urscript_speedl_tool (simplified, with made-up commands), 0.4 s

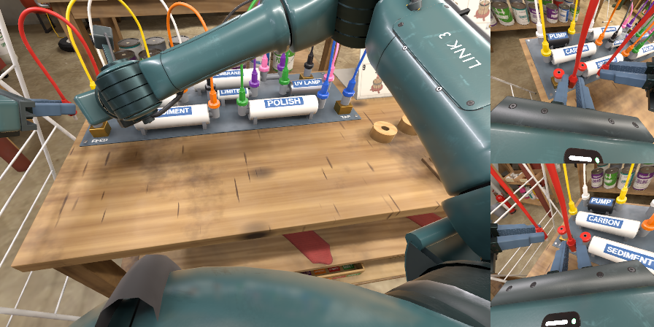R -268 259 395, -59 50 63, 73 1 68, 16. L -355 259 382, 38 51 77, 90 -1 -44, 16. Base. Head -20 48. Camera 382, 0 74 67, 100 0 0

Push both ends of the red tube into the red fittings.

right: speedl(in_tool([0.033, 0.061, 0.089, 0.00, 0.00, 0.00]), a=5)
right: rq_move(255)
left: speedl(in_tool([0.035, -0.059, 0.089, 0.00, 0.00, 0.00]), a=5)
left: rq_move(255)
set_base([0.000, 0.000, 0.000])
set_head([0.00, 0.00])
